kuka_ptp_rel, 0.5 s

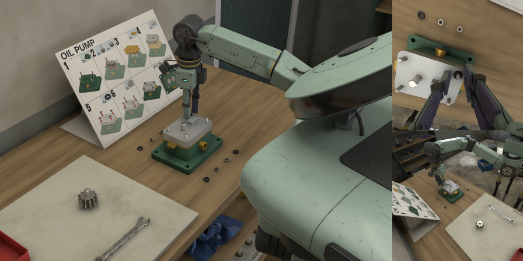R joints 65 112 -79 86 -68 102 -7, 726 -170 104, 0 0 -100, 52 -85 0, 26. Torso joints 581. Base. Camera -154 598 848, 61 -55 -57, -67 -75 1

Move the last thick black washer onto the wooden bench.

PTP_REL {A1 0.06, A2 0.02, A3 0.02, A4 0.13, A5 0.00, A6 -0.01, A7 0.06}
GRIP(0.0)
